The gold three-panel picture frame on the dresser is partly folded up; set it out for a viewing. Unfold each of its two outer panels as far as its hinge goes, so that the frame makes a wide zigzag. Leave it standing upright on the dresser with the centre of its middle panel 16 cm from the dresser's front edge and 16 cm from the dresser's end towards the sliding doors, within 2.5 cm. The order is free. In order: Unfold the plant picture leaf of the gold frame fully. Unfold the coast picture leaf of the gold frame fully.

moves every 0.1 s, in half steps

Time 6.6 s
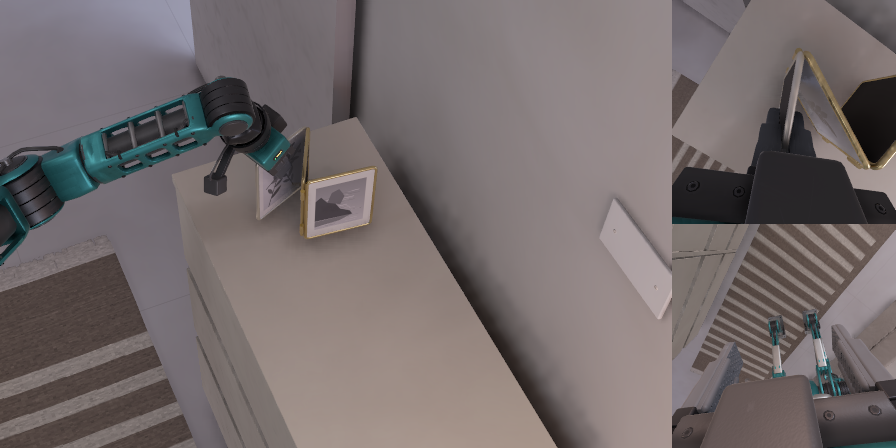C553 R464777322500600500465500407094e405733279 L485815516528591531574500432011e403790482

L500506496504500498500
L499514494505502497500
L500518496506502499500
L498516496504504500500
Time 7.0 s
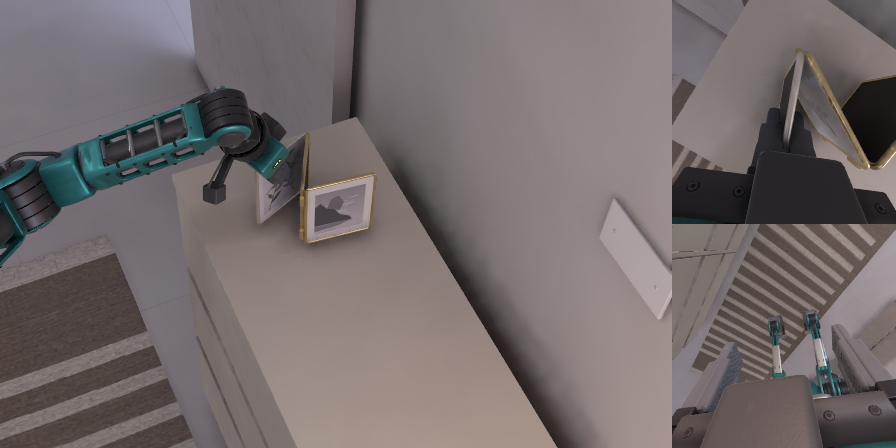C553 R464777322500600500465500407094e405733279 L486817515529590534573502432011e402792481

L496510500504510500500
L492504506502518499500
L490504512499526503500
L489502513500532504500
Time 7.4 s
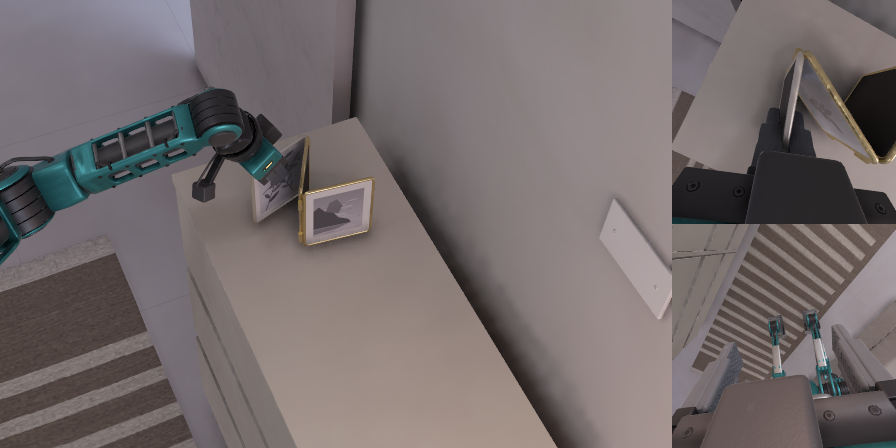C553 R464777322500600500465500407094e405733279 L484818516534589531564502423011e399795481

L488502515502536504500
L489502517501536502500
L490502516501534502500
L493500517504534503500
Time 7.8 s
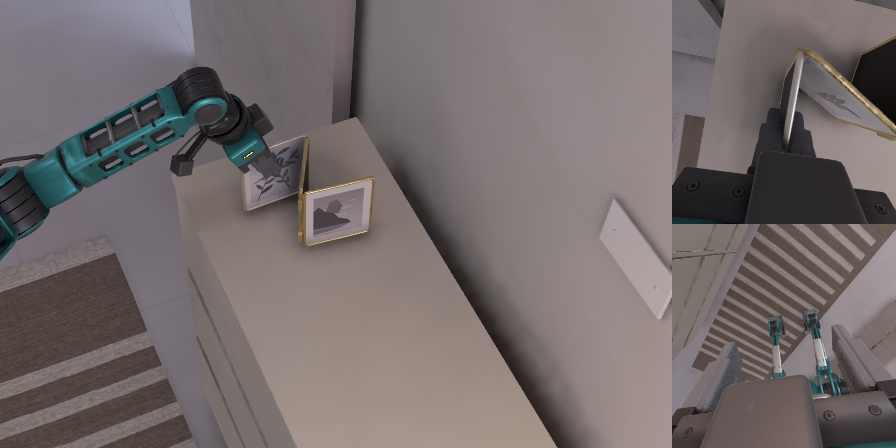C553 R464777322500600500465500407094e405733279 L482818519540590520541503409011e397796481

L493500517504536503500
L496500518504536503500e500480509
L497500520504536503500e505476509
L497500520504534503500
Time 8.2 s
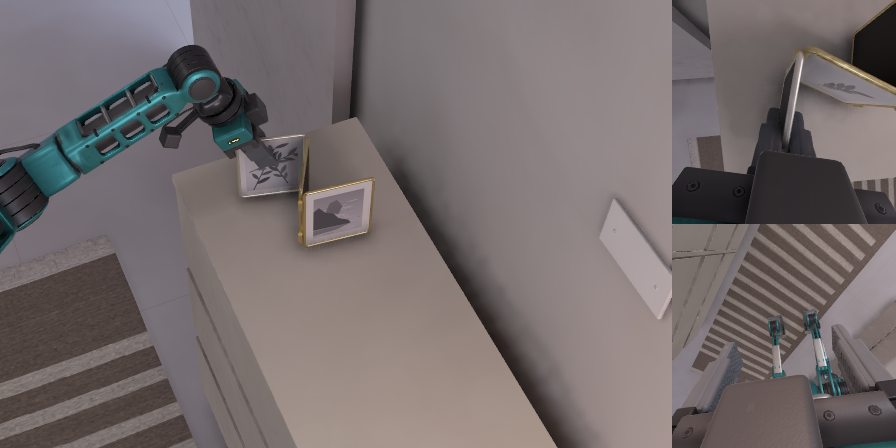C553 R464777322500600500465500406094e405733279 L481818523543590509514503401011e397792482

L499500519504534503500
L501498520504534503500
L502498517504528503500
L500500513503522501500
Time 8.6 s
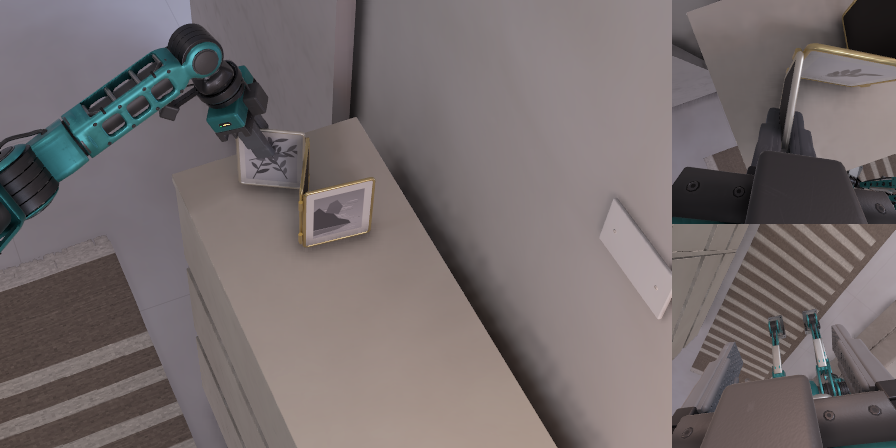C553 R464777322500600500465500407094e405733279 L481818527542591499489504401011e402786483

L500500509503512501500
hold
hold
hold
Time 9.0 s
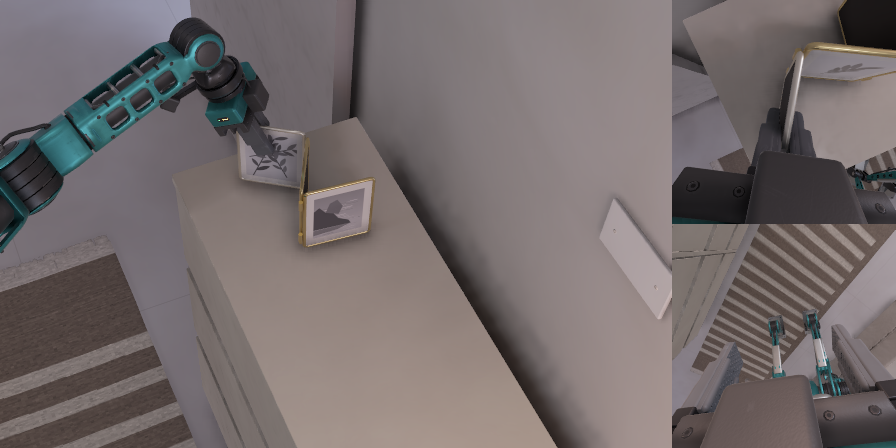C553 R464777322500600500465500407094e405733279 L481818528542591497484504401011e403785483

L500504504497500499500
L500508509494500501515
L502504508496500500500
hold
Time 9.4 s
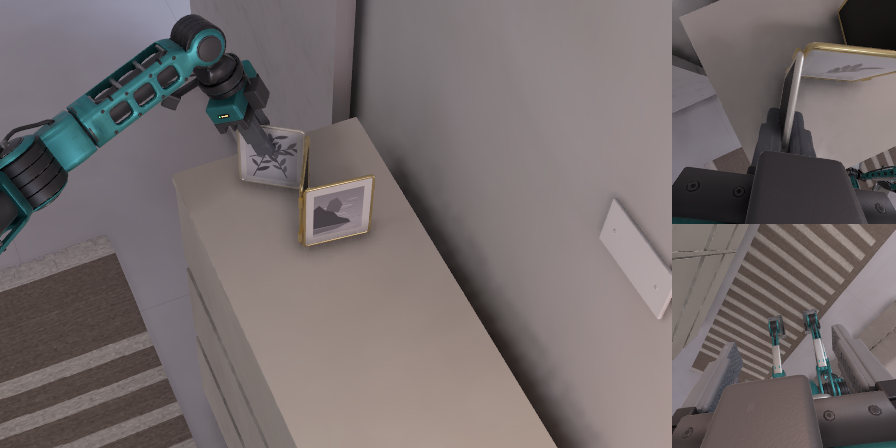C553 R464777322500600500465500407094e405733279 L481819529542590493484500401011e405782483

hold
hold
hold
L500498500501500502508
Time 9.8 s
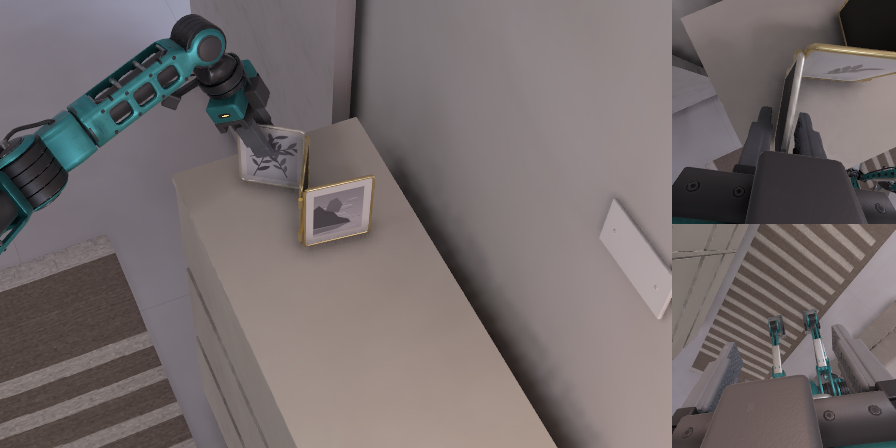C553 R464777322500600500465500407094e405733279 L481819529542590493484500401026e405782483

L500476500
L500452500
L499426498
L501412497498498501500
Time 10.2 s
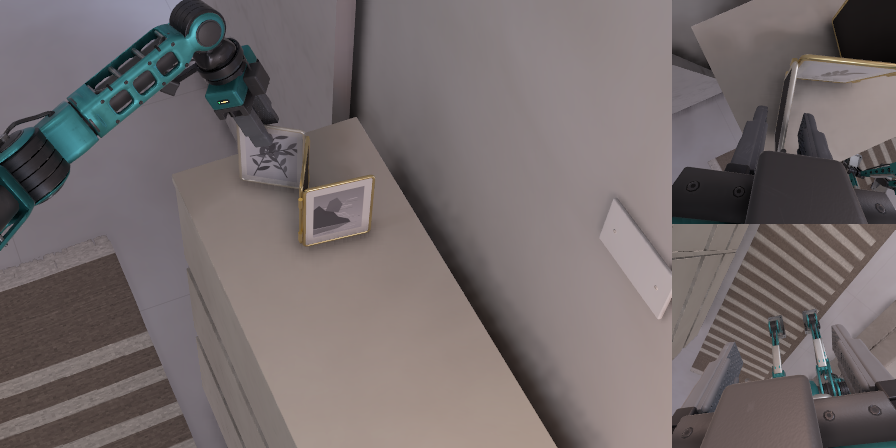C553 R464777322500600500465500407094e405733279 L481809529542591494484501401034e406778484

L511418490498494501500
L520438478500488500500
L536466461500480500500
L548490446500472500500
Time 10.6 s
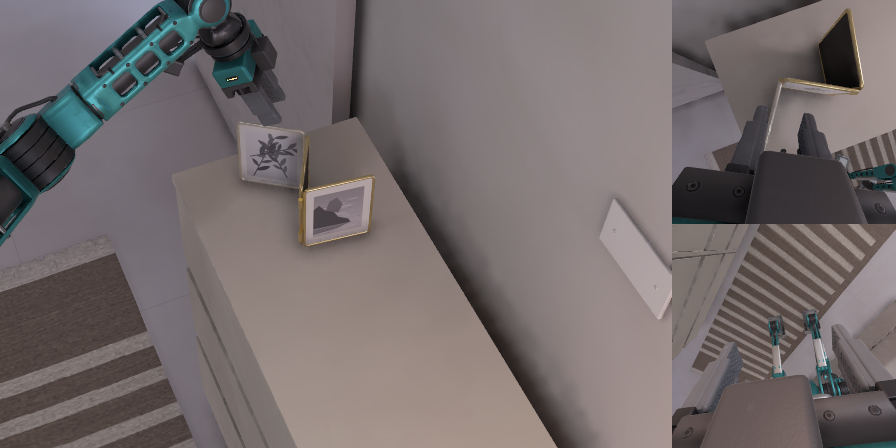C553 R464777322500600500465500407094e405733279 L485795524542591497493500400034e409773484

L557504436500468500500
L560508433499466498500
L560506433499466498500
L555506437499470498500
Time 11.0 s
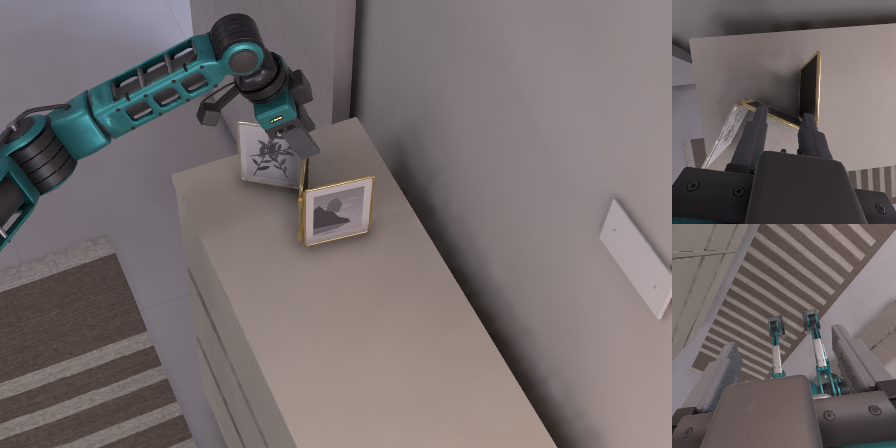C553 R464777322500600500465500407094e405733279 L498796510541591508519500402034e410772483

L542506451500476500500
L529504465500484500500
L516502483499492498500
L506500495
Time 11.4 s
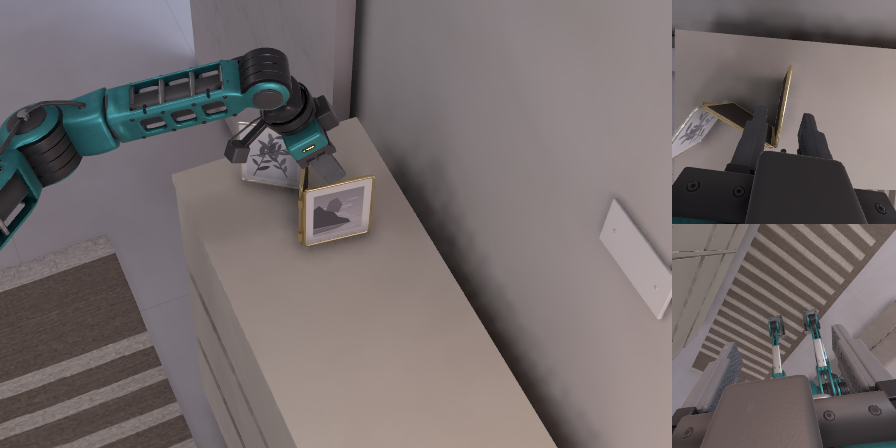C553 R464777322500600500465500406094e405733279 L505797502540591514531501405034e413766482

hold
hold
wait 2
L499500503
hold
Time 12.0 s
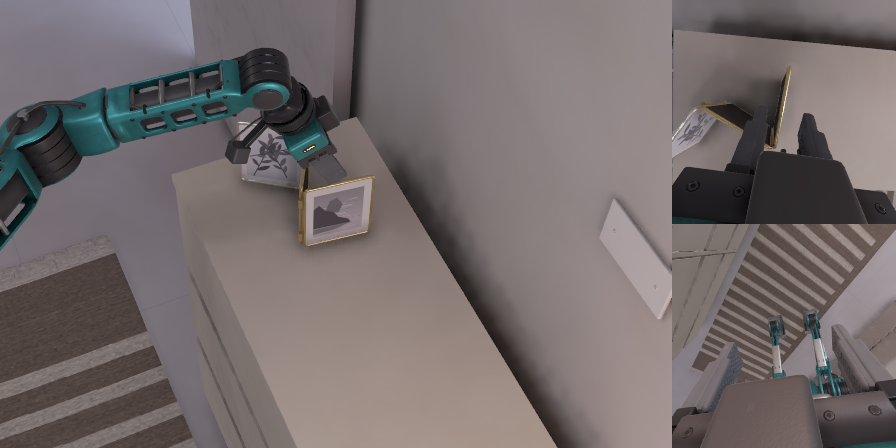C553 R464777322500600500465500407094e405733279 L505797502540591513531500405034e413766482

hold
hold
L508518503
L516540505500502500500
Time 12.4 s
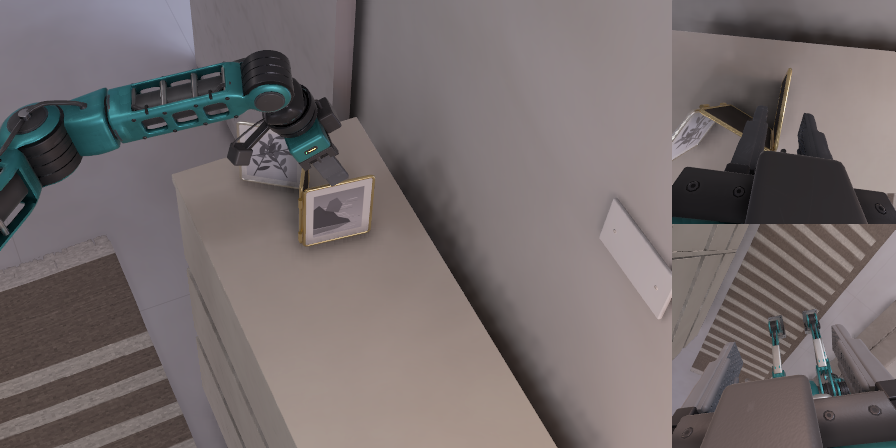C553 R464777322500600500465500407094e405733279 L506800502540591513531500405034e413766482

L523556509500504500500
L527560508
L527558508e529474487
L524554508e532480483
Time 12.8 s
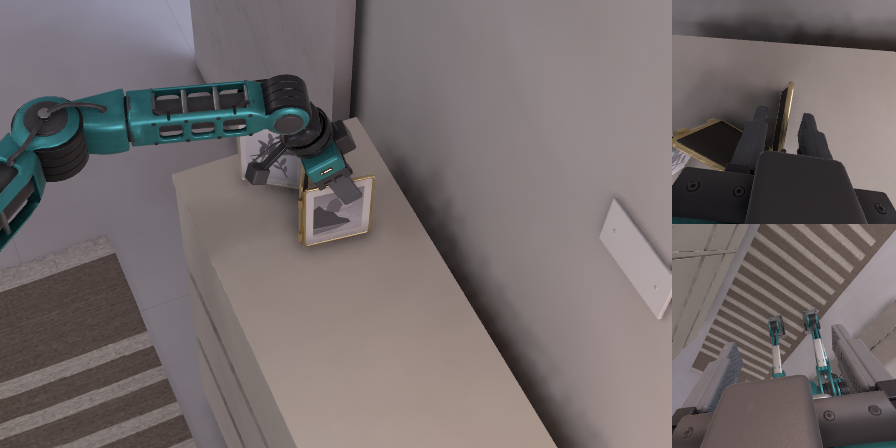C553 R464777322500600500465500407094e405733279 L512813504540591512530500405034e417761480

L522546507e529488483
L516532505
L508516503
hold
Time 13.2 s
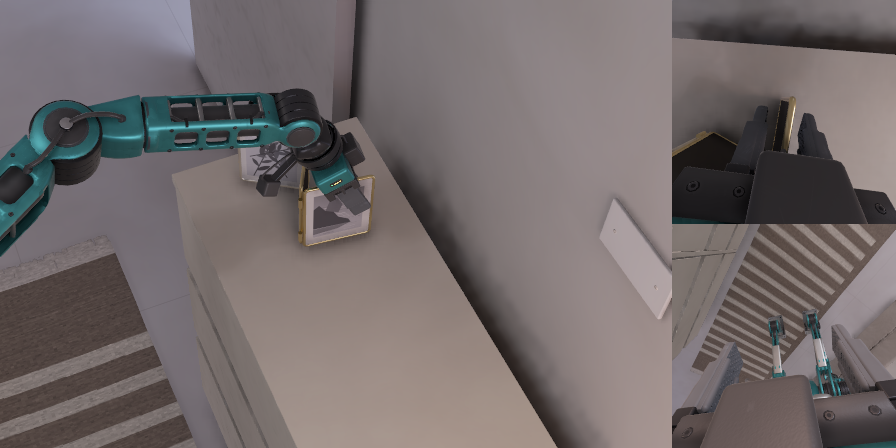C553 R464777322500600500465500407094e405733279 L514819505541591512530500405034e422759477

hold
L500500500500500500466
hold
hold
hold
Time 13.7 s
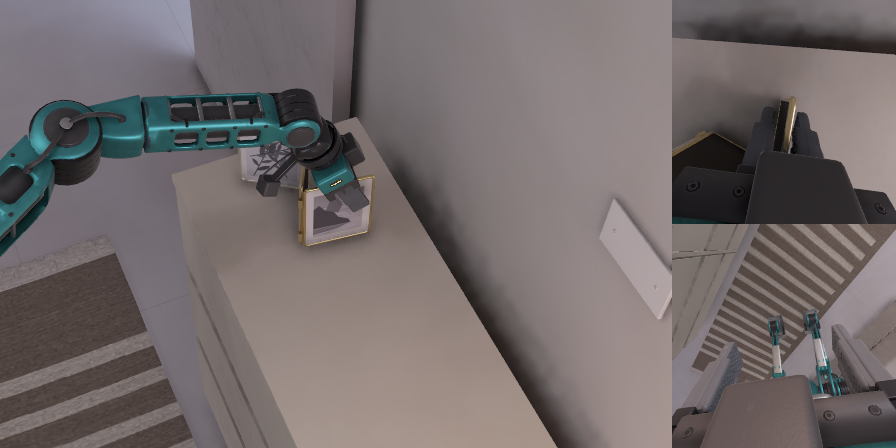C553 R464777322500600500465500407094e405733279 L514819505541591512530500405017e422759477

hold
hold
hold
L501502502498500501500
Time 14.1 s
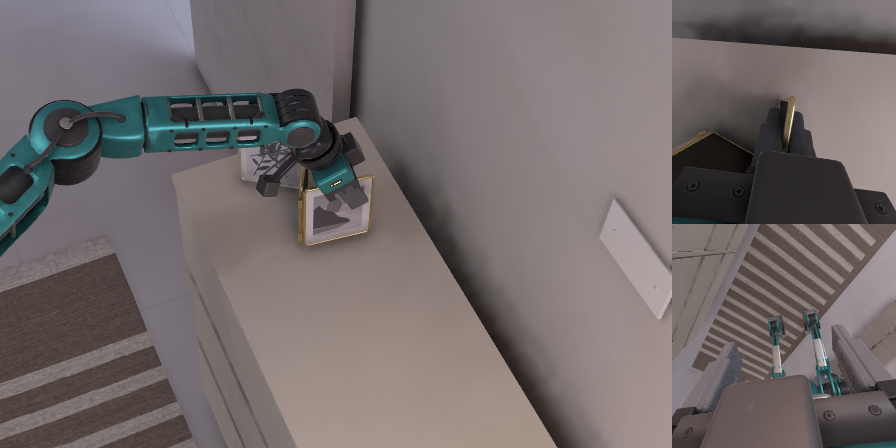C553 R464777322500600500465500407094e405733279 L514819505541591513530500405011e422759477

L502502504495500503500
L501502506493500504500
L502502504495502503500
L503504496496510502500
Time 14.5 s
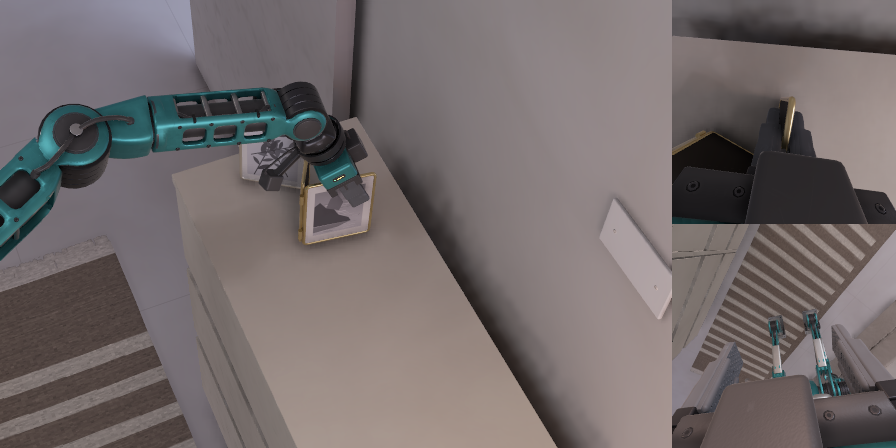C553 R464777322500600500465500406094e405733279 L515819506539592510530497405011e426758475

L503504489497518499500
L503502480499528498500e500492500
L503502476497534499500
L501502472497536499500
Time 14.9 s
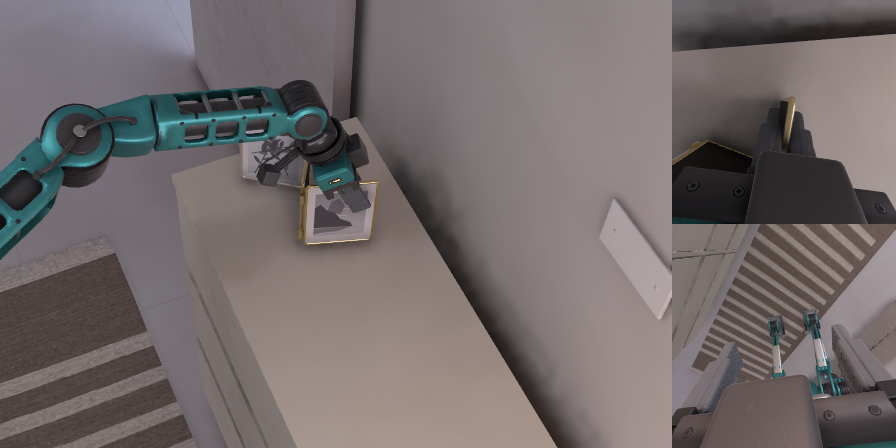C553 R464777322500600500465500406094e405733279 L516819502540592501511497401011e426757474

L501502472496536497500
L497500472496536497500
L497500472496536497500
L495500473496536497500
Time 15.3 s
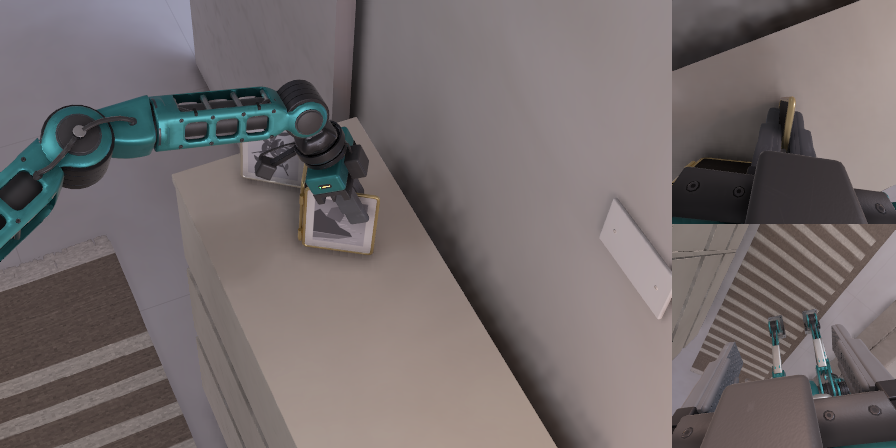C553 R464777322500600500465500407094e405733279 L515818496540591490484496401011e426758474

L493500474496536497500
L492500475496534497500e504496498
L490500476497534499500
L489500474497536499500
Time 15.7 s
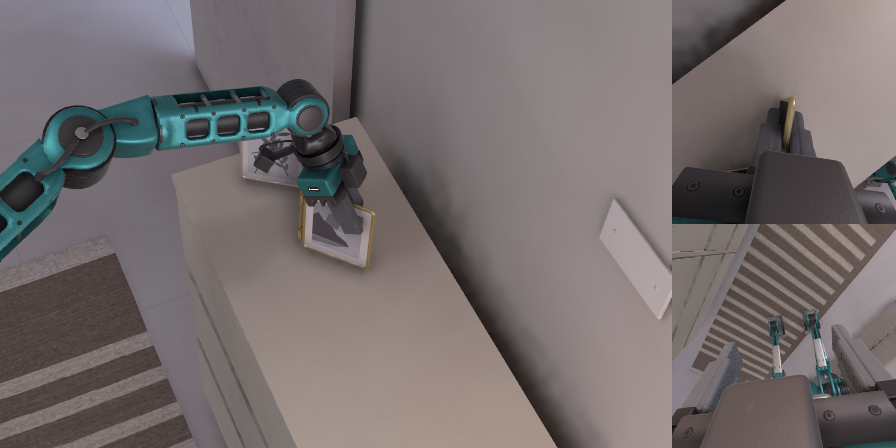C553 R464777322500600500464500407094e405733279 L514818491536591479459496409011e427757474

L487500475497536499500
L488500481496530497500
L491500487496522497500
L494500492497512499500
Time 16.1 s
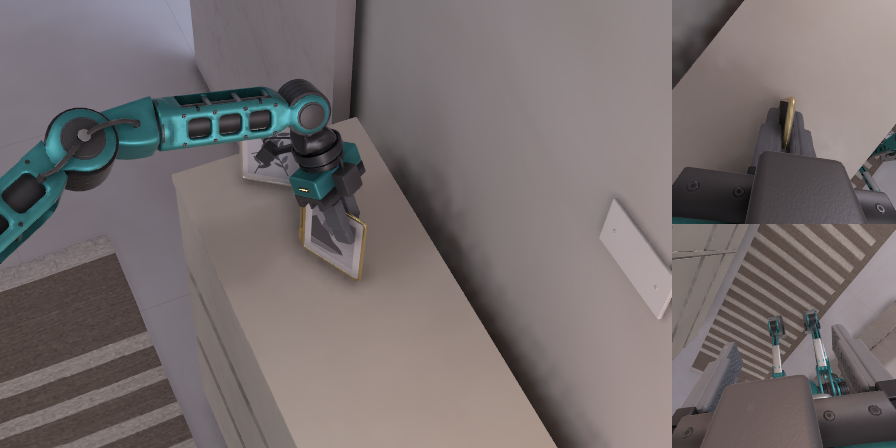C553 R464777322500600500465500407094e405733279 L512818487532590472441496420011e427758473

L496502497
hold
hold
L496504497504500498500
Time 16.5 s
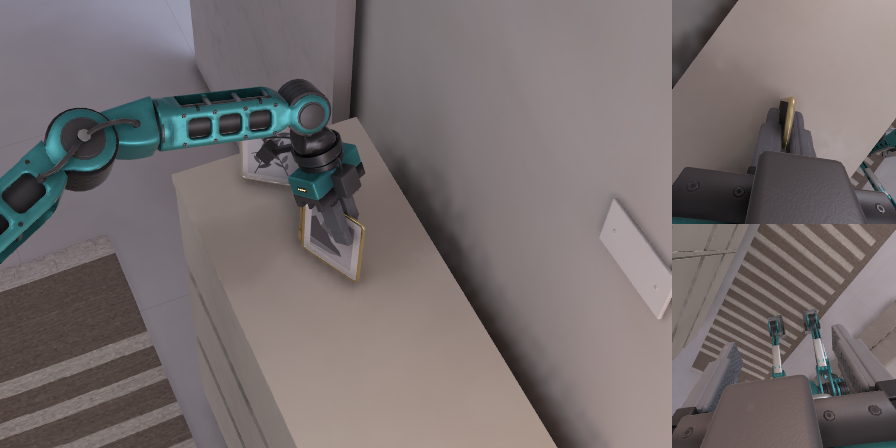C553 R464777322500600500465500407094e405733279 L511818486531590470438496422011e427758473

L496506493507500496515
L498502492504500495500
hold
hold
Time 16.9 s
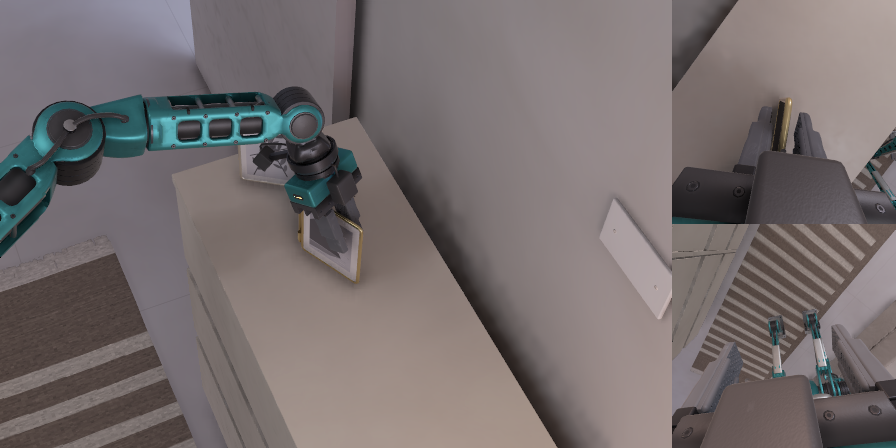C553 R464777322500600500465500407094e405733279 L511819485533591474438500422026e423759476

L500496500500500500508
L500480500
L500460500
L499436498
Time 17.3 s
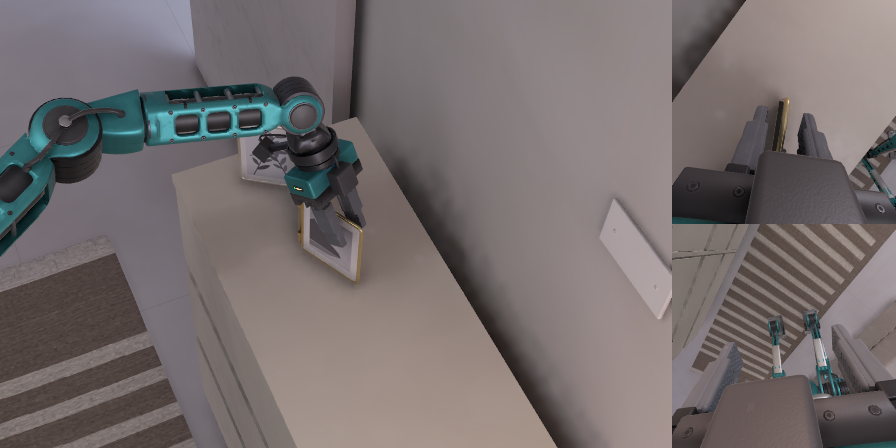C553 R464777322500600500465500407094e405733279 L511813485533591474438500422034e423758477

L499420498
L491416496
L482418491500500500540
L465432484498500501540
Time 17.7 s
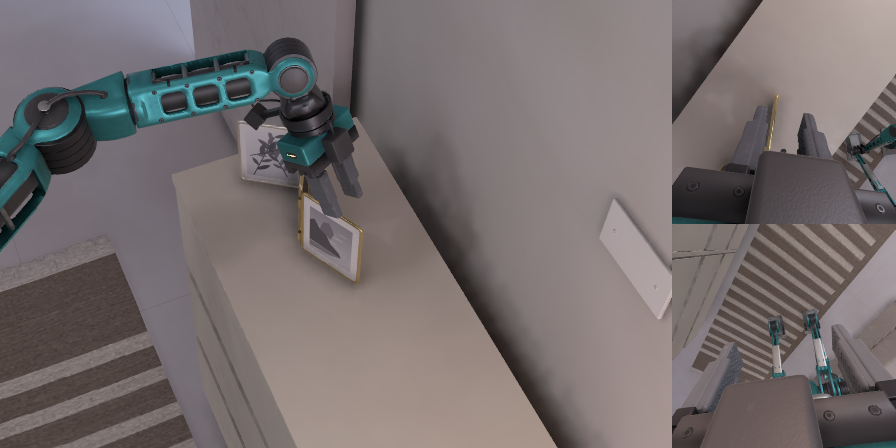C553 R464777322500600500465500407094e405733279 L508794484534590474438501422034e420754478

L453450479499500503540
L457468482500500500540
L468480485500500500540
L482492491500500500540
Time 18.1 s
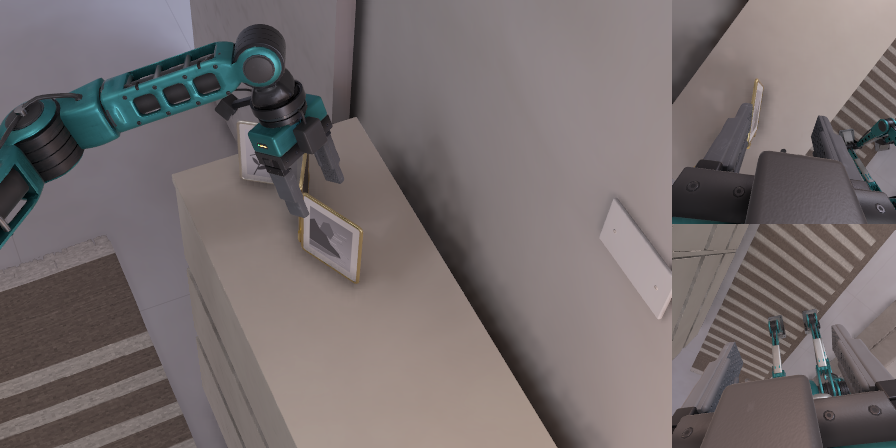C553 R464777322500600500465500407094e405733279 L499788480534590474438500421068e413764482

hold
hold
hold
hold
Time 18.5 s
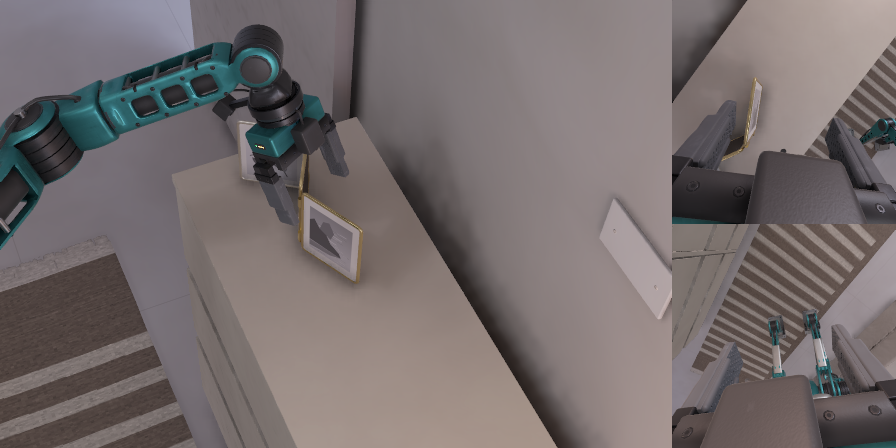C553 R464777322500600500465500406094e405733279 L499788480534590474438500421094e413765482

hold
hold
L501502497
hold
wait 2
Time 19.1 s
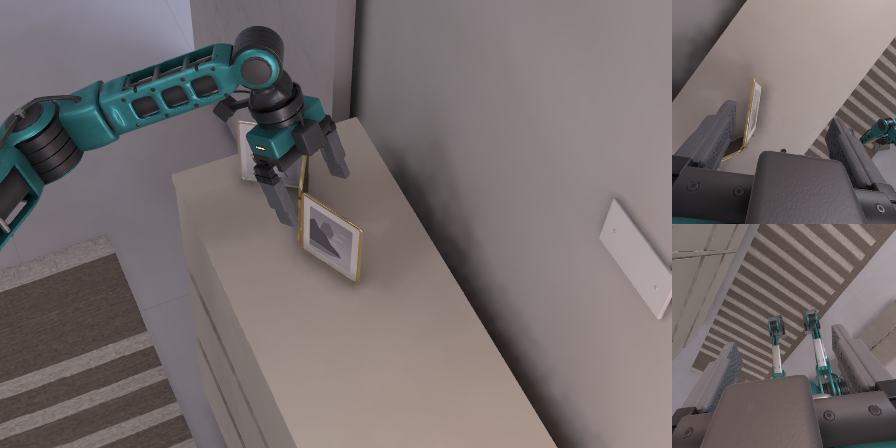C553 R464777322500600500465500407094e405733279 L499788480534590474438501422094e413765482

hold
hold
hold
hold
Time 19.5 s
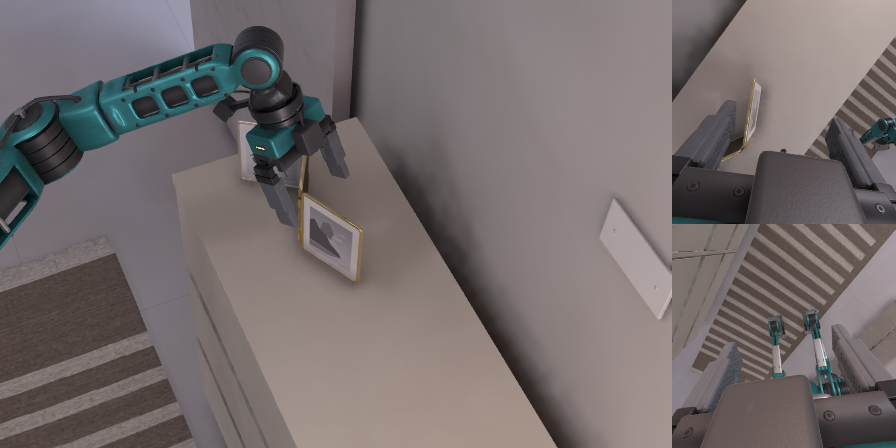C553 R464777322500600500465500407094e405733279 L499788480534590474438500422094e413765482

hold
hold
hold
hold
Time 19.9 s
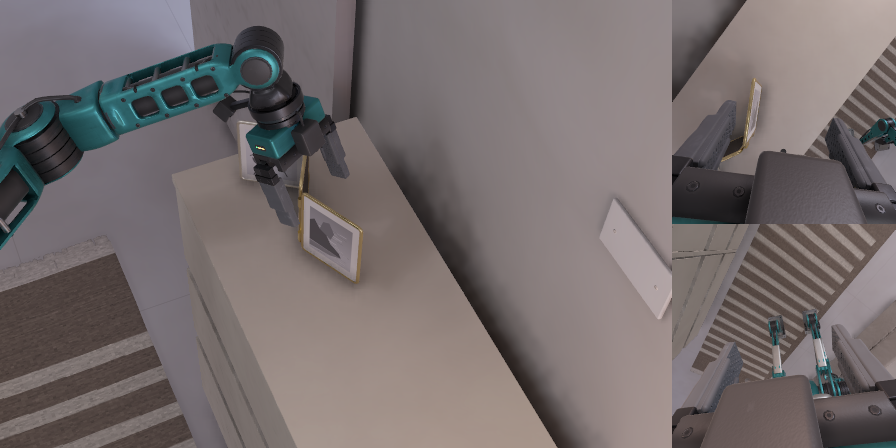C553 R464777322500600500465500407094e405733279 L499788480534590474438500422094e413765482

done
